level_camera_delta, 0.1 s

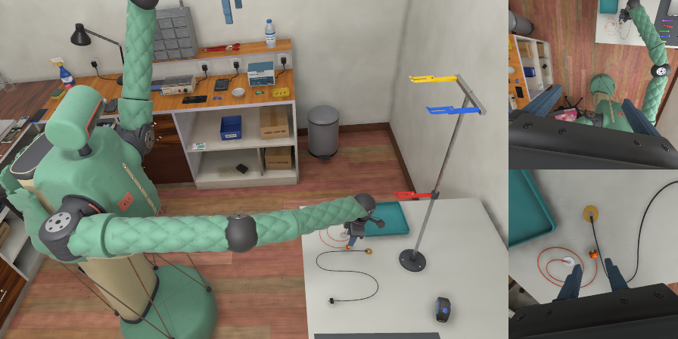R 245 1241 856, -16 99 1, -10 0 -100, 42. L -110 398 1123, 0 100 0, -20 0 -98, 110. Camera 2033, -8 69 72, 99 12 0

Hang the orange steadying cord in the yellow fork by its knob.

R501520500500495500500 L500500500500500500500
